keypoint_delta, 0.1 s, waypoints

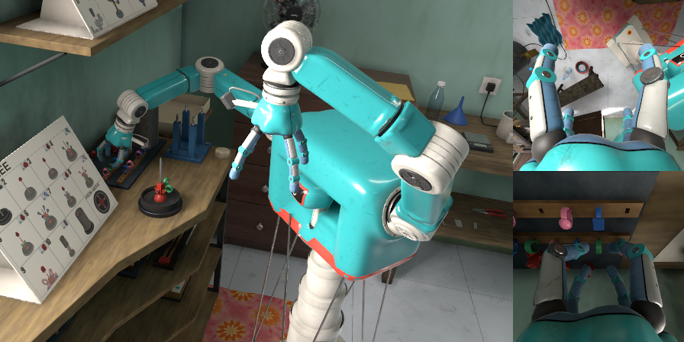R -383 794 1387, -35 93 7, -78 -25 -58, 40, tips 0 -27 123, 27 0 123, 0 27 123, -27 0 123. L 70 419 759, 0 100 0, -52 0 86, 126, tips 0 73 123, 73 0 123, 0 -73 123, -73 0 123. Base. Camera 1679, 5 49 87, 99 -10 0

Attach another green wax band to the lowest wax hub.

R495512502494499494508503505t500504500i496500500m500496500r503500500 L500500499500499502500501502 B500500500
